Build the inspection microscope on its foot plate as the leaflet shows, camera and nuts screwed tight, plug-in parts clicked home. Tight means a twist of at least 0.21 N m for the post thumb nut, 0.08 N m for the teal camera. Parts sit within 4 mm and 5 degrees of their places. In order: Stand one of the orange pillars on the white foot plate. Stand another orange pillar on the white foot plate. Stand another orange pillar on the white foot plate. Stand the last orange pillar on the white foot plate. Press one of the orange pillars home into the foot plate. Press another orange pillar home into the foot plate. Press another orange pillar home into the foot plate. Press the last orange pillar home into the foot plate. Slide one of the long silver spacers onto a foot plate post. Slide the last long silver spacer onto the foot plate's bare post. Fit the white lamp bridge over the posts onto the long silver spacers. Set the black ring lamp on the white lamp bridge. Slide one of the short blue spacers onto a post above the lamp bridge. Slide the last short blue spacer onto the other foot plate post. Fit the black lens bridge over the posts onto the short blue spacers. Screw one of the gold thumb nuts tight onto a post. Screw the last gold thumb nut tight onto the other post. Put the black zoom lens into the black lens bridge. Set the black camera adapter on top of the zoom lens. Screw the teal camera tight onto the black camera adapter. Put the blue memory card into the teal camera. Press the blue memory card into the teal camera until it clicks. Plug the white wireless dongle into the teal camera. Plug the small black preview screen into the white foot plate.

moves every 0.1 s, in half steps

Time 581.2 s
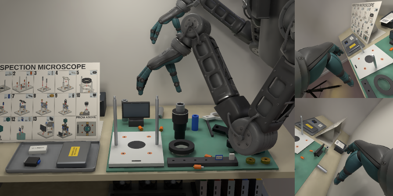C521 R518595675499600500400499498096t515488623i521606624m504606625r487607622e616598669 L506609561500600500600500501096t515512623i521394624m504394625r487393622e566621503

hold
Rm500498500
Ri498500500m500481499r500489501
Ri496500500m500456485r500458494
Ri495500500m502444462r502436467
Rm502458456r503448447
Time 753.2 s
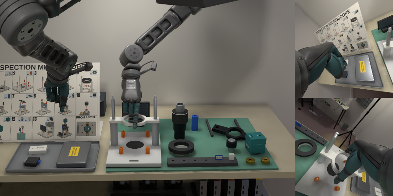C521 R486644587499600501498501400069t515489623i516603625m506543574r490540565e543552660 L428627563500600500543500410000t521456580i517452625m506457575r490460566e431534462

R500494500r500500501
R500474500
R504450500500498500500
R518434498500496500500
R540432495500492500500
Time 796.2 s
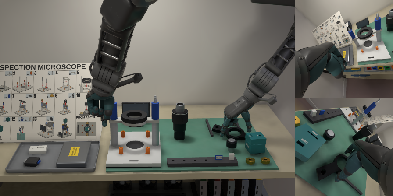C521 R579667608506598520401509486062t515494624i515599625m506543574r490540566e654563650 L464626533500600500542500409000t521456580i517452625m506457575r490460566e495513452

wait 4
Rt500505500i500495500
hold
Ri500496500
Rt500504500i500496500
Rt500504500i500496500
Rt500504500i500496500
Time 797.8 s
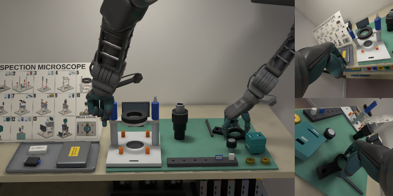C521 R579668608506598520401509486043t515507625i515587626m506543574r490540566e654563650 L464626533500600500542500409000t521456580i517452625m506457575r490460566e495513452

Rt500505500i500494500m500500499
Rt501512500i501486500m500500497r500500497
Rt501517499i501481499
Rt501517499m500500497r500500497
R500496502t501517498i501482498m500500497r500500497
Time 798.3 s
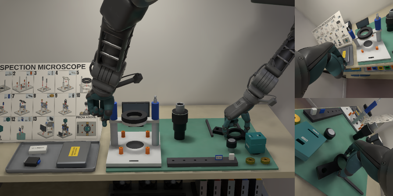C521 R579668608506598520401509486041t515509625i515585626m506544571r490540563e654563650 L464626533500600500542500409000t521456580i517452625m506457575r490460566e495513452

R498478500m500500497
R494454500m500500497r500500497
R478428496498494500500t500518499m500500497r500500497
R460412493496490500500
R446402489496486500500i501484499m500500497r500501497e475474538
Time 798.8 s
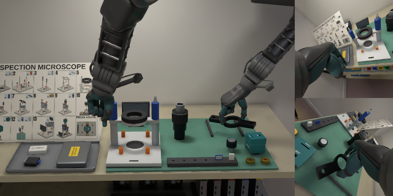C521 R573652607505598519402509482041t515508625i515584625m506544566r490540558e655559655 L464626533500600500542500409000t521456580i517452625m506457575r490460566e495513452

R442400485494486500500e467474539
R442398487494486500500m500500497e463476537
R442400489494486500500m500501498r500501499e461478535
R440402487494484500500e455480531
R434406485494484500500e444482525
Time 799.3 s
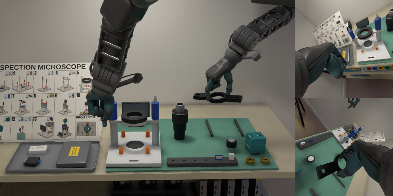C521 R558627604503599514405507468041t515509625i515585626m506544563r490542556e645553664 L464626533500600500542500409000t521456580i517452625m506457575r490460566e495513452

R422416482492484500500e430488519
R410432480492484500500e416492512
R398452478492484500500
R392468478494484500500
R388484476494484500500
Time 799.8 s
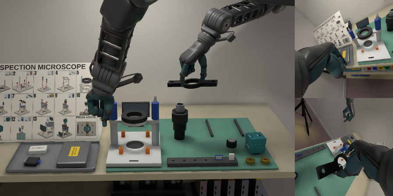C521 R533614598501600509411505455041t515509625i515585626m506545563r490542556e623552666 L464626533500600500542500409000t521456580i517452625m506457575r490460566e495513452

R387494474494486500500
R385500474494486502500
R385498474494486502500
R385498474494486502500
R387498474492486500500e403482456
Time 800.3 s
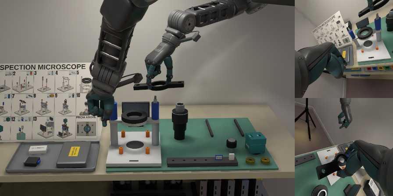C521 R504613591500600504417502444041t515509625i515585626m506545563r490542556e598551657 L464626533500600500542500409000t521456580i517452625m506457575r490460566e495513452

R392498476494486500500
R402500480494488502500
R432510483496492502500
R464522491
R488520498500498500500
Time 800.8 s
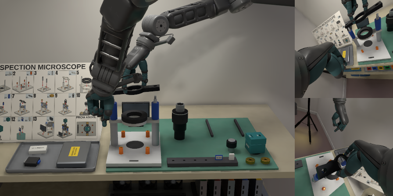C521 R486616587500600500422500438041t515509625i515585626m506545563r490542556e581548645 L464626533500600500542500409000t521456580i517452625m506457575r490460566e495513452

R496510500
hold
R500500500
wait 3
R502502502502498506500
R506504500506494518500
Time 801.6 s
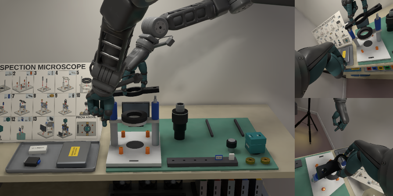C521 R486617587500600500422500437041t515509625i515585626m506545563r490542556e581549645 L464626533500600500542500409000t521456580i517452625m506457575r490460566e495513452

R508508498506494520500
R504508498
R500510500
R500510500
R500512498
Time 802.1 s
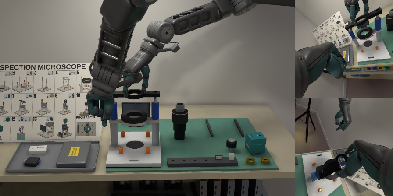C521 R486619587490599503425494435041t515509625i515585626m506545563r490542556e584551646 L464626533500600500542500409000t521456580i517452625m506457575r490460566e495513452

R500512500
R500510500t500517498i502483498r500501500
R500512500
R500512500
R500512500
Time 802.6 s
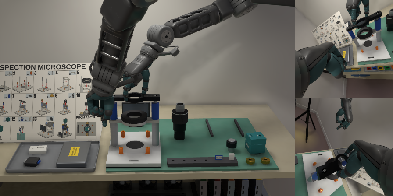C521 R486622587490599503424494435041t515509624i516585625m506545563r490543556e584552644 L464626533500600500542500409000t521456580i517452625m506457575r490460566e495513452

R502512500
R500512500
R500512500
R500508500
hold
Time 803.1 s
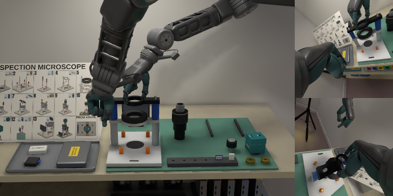C521 R486625587490599503424494435041t515509624i516585625m506545563r490543556e584553643 L464626533500600500542500409000t521456580i517452625m506457575r490460566e495513452

hold
Lt500500502i500498501
Lt499501516i499485504m500499509
Lt497517537i500470505m499490530
Lt495545541i504456501m499462546
Lt496550527i506457496m500446540
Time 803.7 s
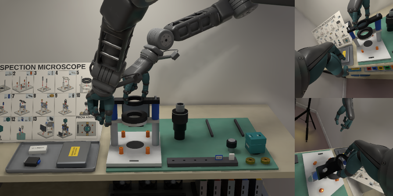C521 R486625587490599503424494435041t515509624i516585625m506545563r490543556e584553643 L464626533500600500542500409039t517481622i518418629m504437615r490460566e495513452

Lt497541508i506471495m501454521
Lt499520499i504482496m502472503
Lt500509498m501485499
Lt500503499
hold
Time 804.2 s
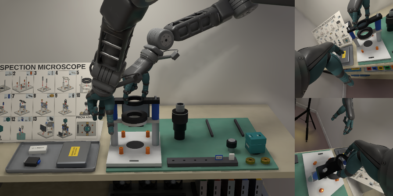C521 R486625587490599503424494435041t515509624i516585625m506545563r490543556e584553643 L464626533500600500542500409096t515512623i523396625m506394625r490460566e495513452

Lm500499500
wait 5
Rt501517499
hold
Rt501511500i500489500 L508502502t500487501i500509500m500509500
Rt500503500i500497500 L530506507500498500500t500483501i500512500m500512500
Rt500499500i500502500 L560514513t500485501i500512500m500512500
Rt500497500i501504500 L588520518t500487500i500512500m500512500
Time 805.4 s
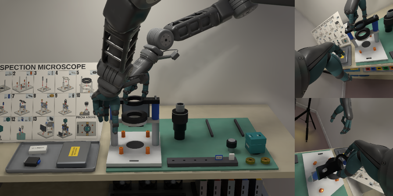C521 R486625587490599503424494435043t515507624i515586625m506545563r490543556e584553643 L470627534500600500543500410076t515497624i523407625m506405625r490460566e495515451

Rt500494500i500506500m500500501r500500501 L602524522500498500500t500487500i500513500m500512500
Rt500491500i500508500m500499505r500498505 L608524524t500494500i500512500m500512500
R502492500t500494500i499506500m500500506r500499505 L610524524500498500500t500495500i500505500m500510500
R504470500i499503500m500500506r500499505 L608524522500498500500t500497500i500503500m500505500
R508452506500502500500m500500506r500499505e509484528 L610526522500496500500t500499500i500501500m501500500e514554510
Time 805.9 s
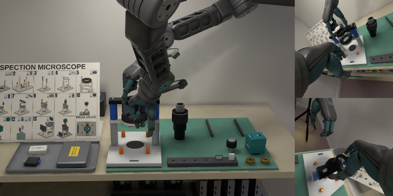C521 R487623587490599503425494435055t515499624i515595625m506544569r490542561e584552644 L498634540500600499544499410051t515486624i523420625m506421625r490460566e498525451

R525452526498512500500i500499500m500499505r500499505e527486543 L610526524t500495500i500504500m500501500r500499499e518560512
R541466549498522498500 L611524526500498500500t500501500i501500500m500501500r500499500
R557490573498532496500 L612526524500498498500t500495500i500502500m500504500
R564506585498536496500 L610526522t500501500i500499500m500501500r500500501
R568516593496538498500 L610524522500498500500
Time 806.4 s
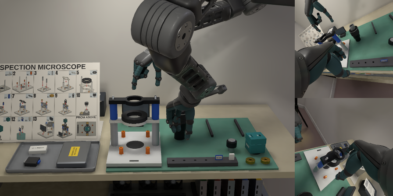C521 R498617600492600503413495451054t515499624i515594625m506543574r490541566e598552656 L526640546501600500546499411045t515483624i524423625m507423625r490459566e506541455

R568516593496540498500 L610524522
R568518593498540496500 L610526524500496500500
R566518591498540496500 L608526522e561568527
R566518593498540496500 L610524524500498500500e563564531
R568518593496540496500 L610524524500498500500
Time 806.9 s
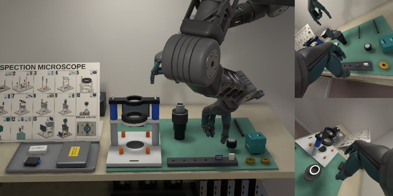C521 R515621624495600502401496485054t515499624i515594625m506543574r490541566e622555663 L555647552501600500548499412047t515484624i524422625m506422625r490459566e521559460

R568516591496538496500 L610526522
R566516591498538496500e574484515 L608528522500498500500
R562516587498538498500e566482513 L600530520500498500500
R556514579498534498500 L582534518
R545510561498526498500 L548538509500498500500
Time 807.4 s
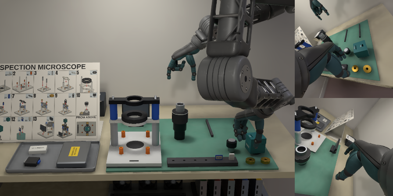C521 R532625646498600500402498518054t515499624i515594625m506543574r490541566e640551666 L581654557500600500549500413047t515484624i524422625m506422625r490459566e540571469

R529506541500518498500 L516536502
R512504520 L500524498
L500510500
hold
hold
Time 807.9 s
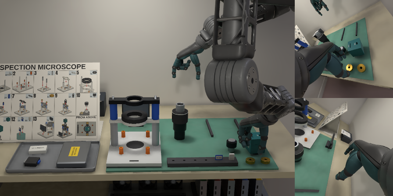C521 R536625652499600500403499526054t515499624i515594625m506543574r490541566e644550667 L584659557500600500550500413047t515484624i524422625m506422625r490459566e543573471

hold
hold
L498516500
L500530498
L500540498e500508518
L500538500
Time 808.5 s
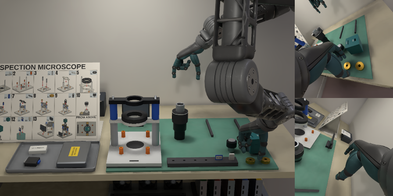C521 R536625652499600500403499526054t515499624i515594625m506543574r490541566e644550667 L583665557500600500550500413047t515484624i524422625m506422625r490459566e544574473

L498534502
L500526500
L500516498
L500506500
hold
hold
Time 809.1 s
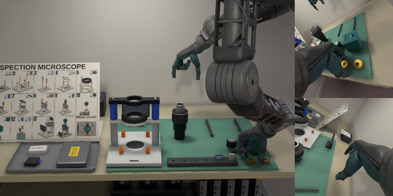C521 R535625652499600500403499526054t515499624i515594625m506543574r490541566e644550667 L583670557500600500550500413047t515484624i524422625m506422625r490459566e545575475

Lt500495500i500505500m500505500
hold
Li500505500m500505500
Lt500496500i500505500m500505500
Lt500496500i500505500m500505500
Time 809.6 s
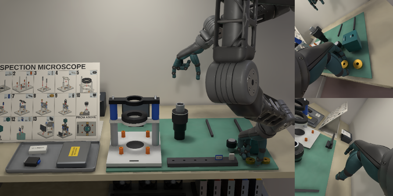C521 R536625652499600500403499526054t515499624i515594625m506543574r490541566e644550667 L583670557500600500550500413035t515479624i524429625m506429625r490459566e545575475

Lt500496500i500505500m500505500
Lt500496500i500505500m500505500
Lt500496500i500505500m500505500
Lt500496500i500505500m500505500
Lt500499500i500505500m500501500
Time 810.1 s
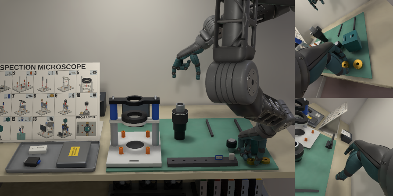C521 R535625652499600500403499526054t515499624i515594625m506543574r490541566e644550667 L583670557500600500550500413025t515475625i524436626m506435626r490459566e545575475

Lt500497499i500501499m500502499
Lt500492498i500502499m500503498r500500498
Lt501488497i499503499m500505498r500500497
Lt500492498i499503499m500504499
Lt500492498i499504499r500500497
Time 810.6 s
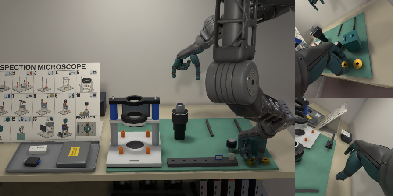C521 R536625652499600500403499526054t515499624i515594625m506543574r490541566e644550667 L583670557500600500550500413023t515473624i524436625m507435625r490459563e545575475

Lr500500497
L500496500
L498478500m500505498r500500497
L490458498
L464446493t501492498r500499497
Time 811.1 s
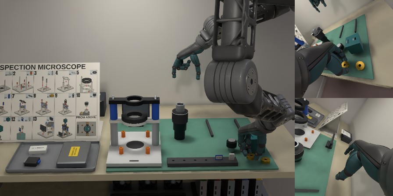C521 R536625652499600500403499526054t515499624i515594625m506543574r490541566e644550667 L582664557501600500550499413023t515474624i524436625m507435625r490459559e543574473

L434444485t501491498r500499497
L412442484t501490498i499505499
L406442484t500489498m499506498r500499498e423456461
L408442482
L406440482500500500500r500499499
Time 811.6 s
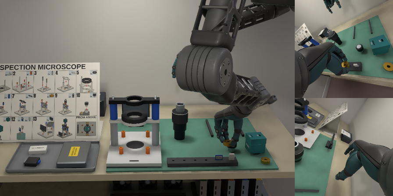C521 R535625652499600500403499526054t515499624i515594625m506543574r490541566e644550667 L560650553501600500550499413022t515473624i523436625m506435625r490458556e527564463

L406440482
L406440482
L406442482500502500500
L406442484
L404444490
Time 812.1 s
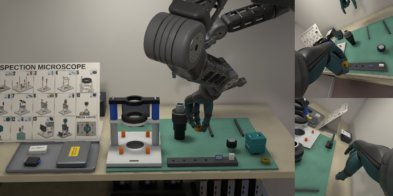C521 R535626652499600500403499526054t515499624i515594625m506543574r490541566e644550667 L535634548501600500549499413022t515473624i523436625m506435625r490457555e511547455

L402446498
L400450512
L400456524
L401462538e464468515
L403468548e468484523
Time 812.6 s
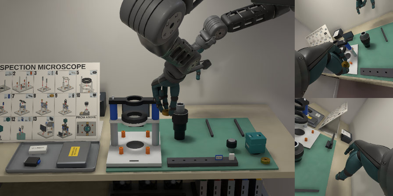C521 R536626652499600500403499526054t515499624i515594625m506543574r490541566e644550667 L510623554501600500550499413022t515473624i523436625m506435625r490457555e500532454

L407474560e471500531
L413480566
L413482570500502500500
L413482570
L411482572
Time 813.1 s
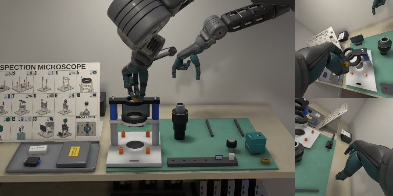C521 R535625652499600500403499526054t515499624i515594625m506543574r490541566e644550666 L486618571501600500549499413022t515473624i523436625m506435625r490457555e493535464

L413484570
L417484566
L425486559
L447502541
L472516523
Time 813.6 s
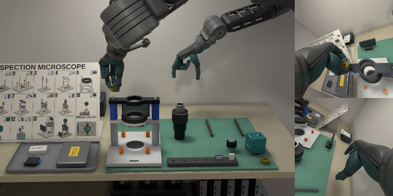C521 R535625652499600500403499526054t515499624i515594625m506543574r490541566e644550666 L468616585501600500550499413022t515473624i523436625m506435625r490457555e488540477

L492518506
L498508502
hold
hold
L500500500t499489497m500505498
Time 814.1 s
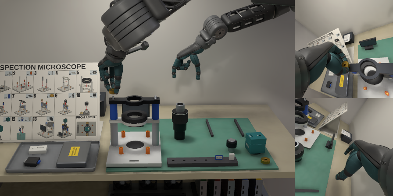C521 R536626652499600500403499526054t515499624i515594625m506543574r490541566e644550667 L468618586501600500550500413022t515473624i523436625m506435625r490457555e488541479

hold
hold
L500500500
hold
L498502500502500498500
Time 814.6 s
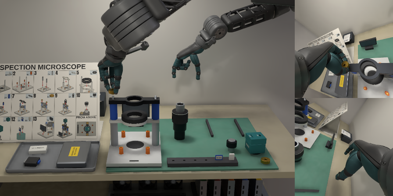C521 R536625652499600500403499526054t515499624i515594625m506543574r490541566e644550667 L468618586501600500550500413022t514473624i523436625m506435625r490457555e488541479

L496506500502500496500
L496508500
L500510500
L502510500502500500500
L500512500
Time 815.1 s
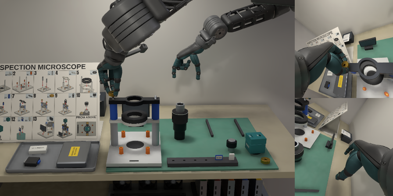C521 R536626652499600500403499526054t515499624i515594625m506543574r490541566e644550667 L468620586502600502550500413022t514473624i523436625m506435625r490457555e488542479

L498512500
L500512500
hold
L500500500
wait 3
Lt501490498i499506498
hold
hold
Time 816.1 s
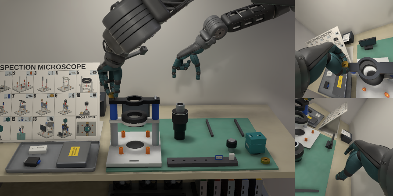C521 R535625652499600500403499526054t515499624i515594625m506543574r490541566e644550667 L468621586502600502550500413022t514473624i523437625m506435625r490457555e489543479

L498500498498514500500t502487497i499506498
L500500498498536500500m500506498
L500500498500552500500i499507498
L500500496500560500500t500487496
L500500496500562500500t499489497i499507498
